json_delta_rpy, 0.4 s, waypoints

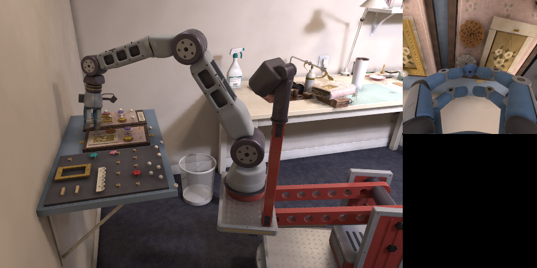R 946 -34 867, 17 11 -98, -51 86 1, 21, tips 18 -18 131, 18 19 131, -18 12 128, -18 -12 128. Base. Camera 387 1019 1382, 9 -89 -44, -99 -11 0

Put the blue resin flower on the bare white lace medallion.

{"arm": {"position": {"x": 5.6, "y": -3.2, "z": -5.7}, "rotation": {"roll": 0.0, "pitch": 0.0, "yaw": -1.0}, "grip": 0.05, "thumb": {"thumb_x": 0.0, "thumb_y": 3.2, "thumb_z": -1.3}, "index": {"index_x": 0.0, "index_y": -5.9, "index_z": -2.9}, "middle": {"middle_x": 0.0, "middle_y": 0.2, "middle_z": -0.1}, "ring": {"ring_x": 0.0, "ring_y": -0.5, "ring_z": 0.0}}, "base": {"forward": 0.2, "left": 0.0, "turn_left": 0.0}}
